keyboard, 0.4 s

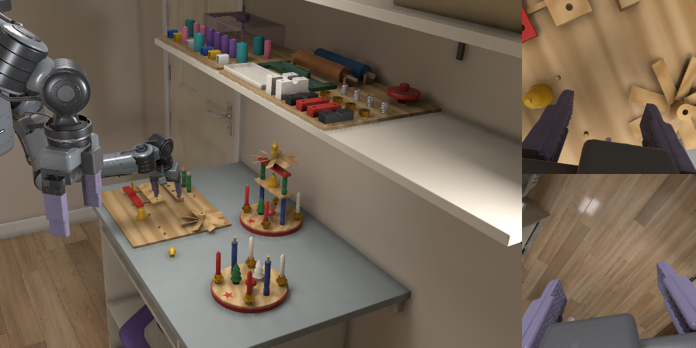R -277 460 853, 0 100 0, -23 0 -97, 94. L -290 929 1891, 5 95 29, 100 -3 -8, 70. Base. Camera 1043, 2 41 91, 100 -4 0

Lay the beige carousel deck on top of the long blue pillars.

L> a31 f10 w59 q16
